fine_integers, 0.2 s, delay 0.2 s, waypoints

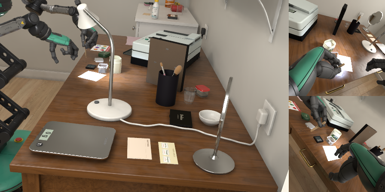R 400 -80 91, 14 18 -97, 87 46 20, 54, tips 15 12 124, 23 81 125, 6 81 125, -10 40 66, -22 39 60. L 456 89 112, -12 -81 -57, -99 5 14, 0, tips 14 -41 124, 23 -52 125, 6 -54 125, -11 -43 56, -22 -42 51. Base. Camera 737 -1382 529, 1 91 -41, 100 3 9
40031,-7980,9129,15851,26598,3497,5416,1478,1219,12448,2350,8121,12538,606,8148,12543,-987,4003,6589,-2150,3859,5959,45568,8883,11156,16210,-15852,6926,0,1442,-4107,12416,2340,-5192,12529,569,-5350,12462,-1050,-4322,5568,-2202,-4172,5119,0,0,0

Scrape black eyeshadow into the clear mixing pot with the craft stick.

39491,-6494,8629,19301,24277,1641,5459,1489,1191,12450,2399,8134,12535,603,8183,12563,-1002,4013,6531,-2142,3910,5869,46487,11909,11656,17488,-12913,5196,57,1685,-6113,11609,2057,-4023,12026,508,-4456,11972,-1026,-4273,5576,-2117,-4059,5256,1,32,1
